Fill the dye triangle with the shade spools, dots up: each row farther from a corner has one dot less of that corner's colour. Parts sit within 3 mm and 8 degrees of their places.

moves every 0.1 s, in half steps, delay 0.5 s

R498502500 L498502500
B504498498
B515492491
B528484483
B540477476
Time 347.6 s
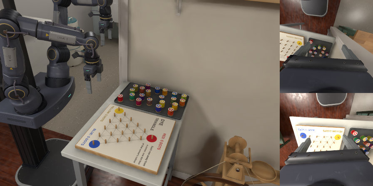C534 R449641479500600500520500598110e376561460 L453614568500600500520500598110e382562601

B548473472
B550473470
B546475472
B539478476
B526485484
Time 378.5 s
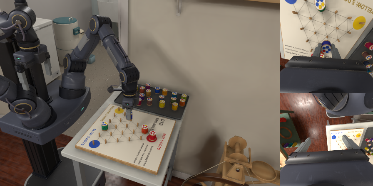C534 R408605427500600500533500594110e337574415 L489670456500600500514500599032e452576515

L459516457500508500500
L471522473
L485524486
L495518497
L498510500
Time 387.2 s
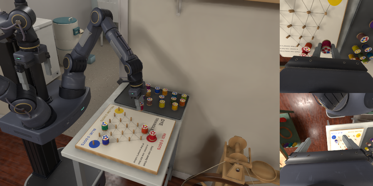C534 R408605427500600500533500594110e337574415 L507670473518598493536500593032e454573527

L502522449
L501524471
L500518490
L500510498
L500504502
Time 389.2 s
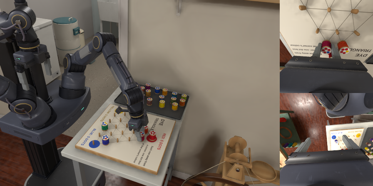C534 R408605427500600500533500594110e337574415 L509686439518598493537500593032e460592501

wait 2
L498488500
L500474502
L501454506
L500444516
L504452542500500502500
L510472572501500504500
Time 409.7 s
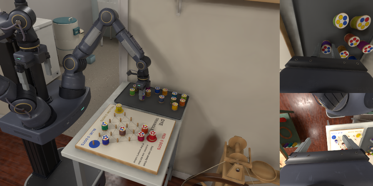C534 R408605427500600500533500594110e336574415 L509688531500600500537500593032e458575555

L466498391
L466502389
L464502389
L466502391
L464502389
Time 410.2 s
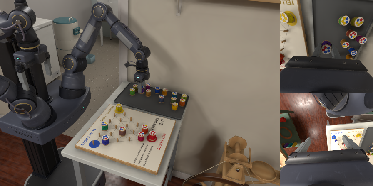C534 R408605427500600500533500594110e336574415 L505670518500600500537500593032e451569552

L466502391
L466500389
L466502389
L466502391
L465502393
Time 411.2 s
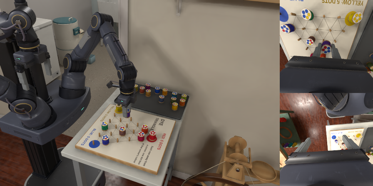C534 R408605427500600500533500594110e336574415 L489670462500600500537500593032e455575522

L493524476
L498518491
L498510500
L500504502
hold
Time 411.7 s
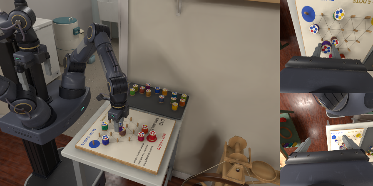C534 R408605427500600500533500594110e336574415 L481672437500600500537500593032e453584502

hold
hold
L500516502
L498532501
L500542502
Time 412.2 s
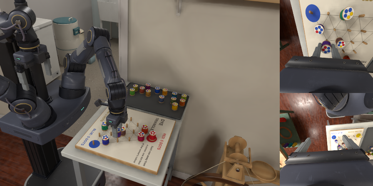C534 R408605427500600500533500594110e336574415 L481676434500600500537500593032e453586501

L500542502
L500534502
L500522502500500498514
L500510502
L498506500500500500500
hold
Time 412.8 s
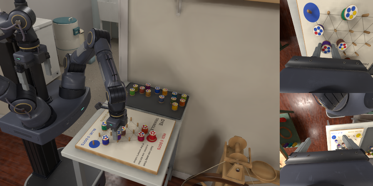C534 R408605427500600500533500594110e336574415 L481681434500600500537500593032e454587499

L500502502
hold
hold
hold
hold
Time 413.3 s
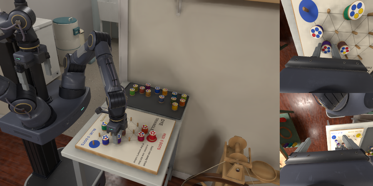C534 R408605427500600500533500594110e336574415 L481686434500600500537500593045e455590498

L500488502
L500474502
L503456505
L510446511499498498500
L530454530499496498500
L552472551499496496500
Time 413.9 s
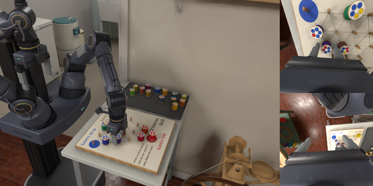C534 R408605427500600500533500594110e336574415 L481686435500600500537500593046e455589498

L572488570499494494500
L578496578498494491500
L584500581498492491500e526490555
L584502579498492491500
L584502579498492491500
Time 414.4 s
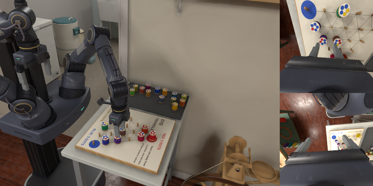C534 R408605427500600500533500594110e336574415 L487674440502600499535500594046e455583505

L584502581498492489500
L582500581496490489500
L585502584496490489500
L586500582496490489500
L584500579498490489500
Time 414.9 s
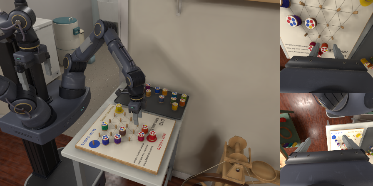C534 R408605427500600500533500594110e336574415 L509674461510600498528499596046e461581519

L582500581498492489500
L582502579498492489500
L580502578498492491500
L574502571498492491500
L563506562497494493500
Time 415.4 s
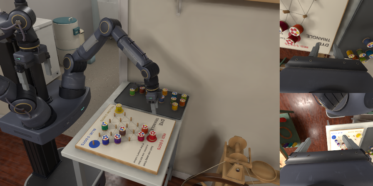C534 R408605427500600500533500594110e336574415 L529673480518598497520500598046e464581527

L555514554499496494500
L545522545
L533526534499498496500
L520528521
L510524509
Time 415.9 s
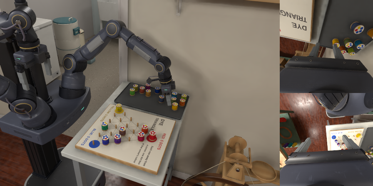C534 R408605427500600500533500594110e336574415 L549673500526596497513500599046e470585536

L503518503
hold
L498504501
hold
hold
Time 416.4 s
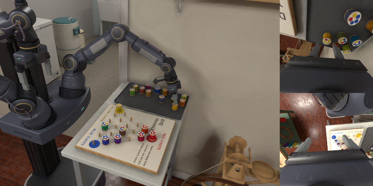C534 R408605427500600500533500594110e336574415 L559679509529596496512500599046e475591540

hold
L498514500
L498528500
L498540501
L500540500500500500481
L498532500
L500518500
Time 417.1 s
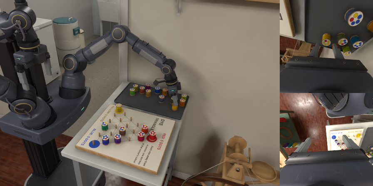C534 R408605427500600500533500594110e336574415 L559681510530595496512500599046e476593539

hold
hold
L498502501
hold
hold
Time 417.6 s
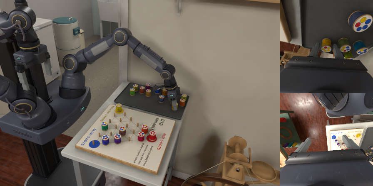C534 R408605427500600500533500594110e336574415 L559690509529596496511500599046e479596538

L498502501500500500492
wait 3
L500488500
L498472500
L496444499
L490426498
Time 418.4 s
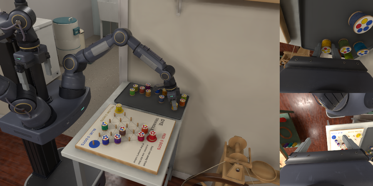C534 R408605427500600500533500594110e336574415 L559690510529596496511500599032e479596538

L471422491500502500500
L448438484500504500500
L420458473500506500500
L401482466500506500500
L391496464500508500500e445450508
L391502464500508502500e449458507
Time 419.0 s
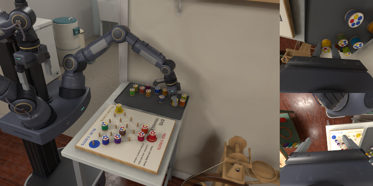C534 R408605427500600500533500594110e336574415 L558678509530595496512500599032e473589540

L389502464500508502500e448460502
L387502463502508500500e449464500
L387502463500508500500e449466498
L391502464500508502500e451472497
L391502464500508502500e454476495
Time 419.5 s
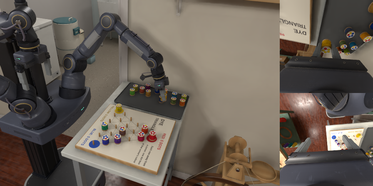C534 R408605427500600500533500594110e337574415 L534670501530595494518500598032e459574542

L399502466500506500500e460480495
L412508471500506500500e469486491
L431516478
L456524486500502502500
L475526492
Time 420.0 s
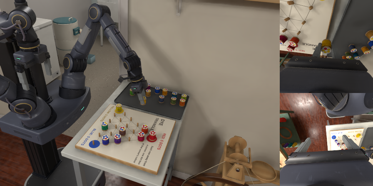C534 R408605427500600500533500594110e336574415 L508670492529595493524500597032e448567541

L490520498
L496510499
hold
hold
hold
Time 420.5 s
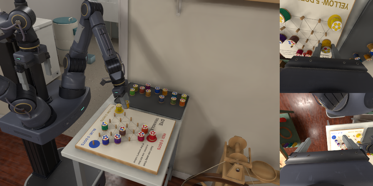C534 R408605427500600500533500594110e336574415 L488673485529595492528500596032e440564538

L500516502
L500532500
L500542500
L500542500
L500534502
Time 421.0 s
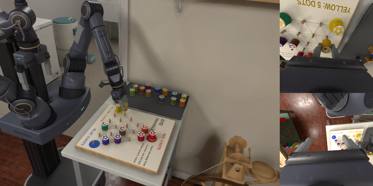C534 R408605427500600500533500594110e336574415 L487675484528596492528500596032e441564536

L498522500500500500514
L498512500
hold
L500504502
hold
